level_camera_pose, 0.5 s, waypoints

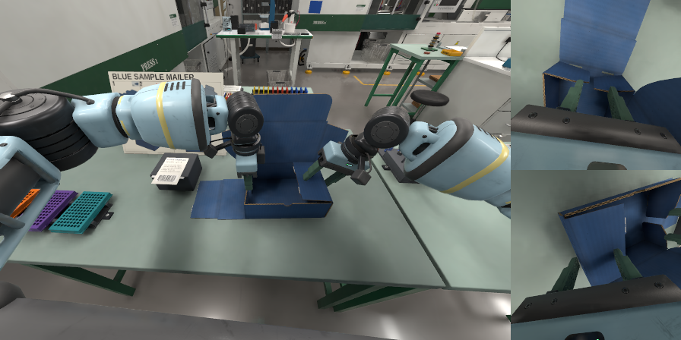R 181 374 325, -39 91 13, -92 -39 -2, 64. L -20 376 329, 2 100 5, -4 -5 100, 46. Base. Head 5 46. Camera 460, 0 72 70, 100 0 0
R545594331461591513408461498064 L495594332502600505496495600046 B500500500 E500500

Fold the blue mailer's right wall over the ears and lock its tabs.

R545601332496599510400496498063 L495597332501600504496496600048
